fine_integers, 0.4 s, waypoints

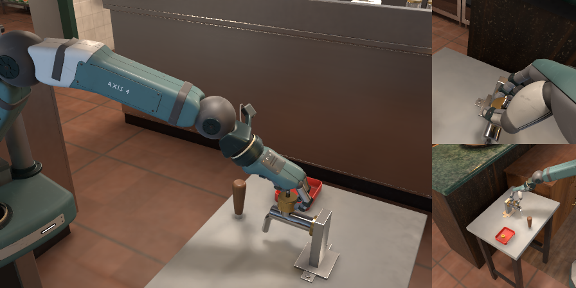R 625 390 973, -2 39 -92, 100 8 1, 19, tips 28 30 123, 24 62 125, 5 67 125. Camera 968 -238 1490, -57 66 -49, 76 65 -1
62537,39031,97300,-19152,-20751,-4019,1947,2775,2988,12277,2364,6159,12459,459,6711,12468

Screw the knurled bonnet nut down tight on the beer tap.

62477,38844,97370,-19164,-20756,-3979,499,1860,5070,11591,2163,5050,12058,557,5302,11964
